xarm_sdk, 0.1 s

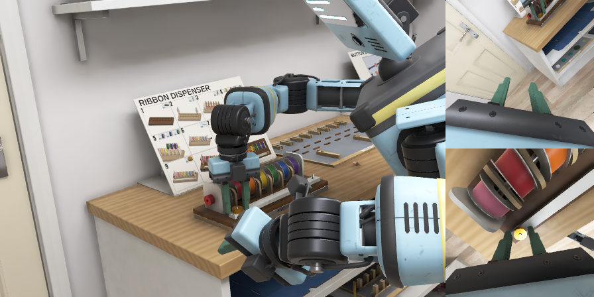R 499 38 51, 1 0 -100, -85 -53 -1, 33. L 371 448 146, 66 -56 -50, -69 -18 -71, 40. Base. Camera 149 1126 523, 31 -91 -28, -95 -30 -8
right.set_servo_cartesian([499.0, 37.9, 51.2, -179.3, -0.1, -57.9])
right.set_gripper_position(257)
left.set_servo_cartesian([370.6, 447.5, 146.2, -125.4, -30.1, -110.7])
left.set_gripper_position(310)
base.move(0.0, 0.0, 0.0)

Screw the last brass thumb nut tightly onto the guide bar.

right.set_servo_cartesian([498.8, 37.8, 51.1, -179.3, -0.1, -58.3])
right.set_gripper_position(303)
base.move(-0.1, 0.0, 0.0)
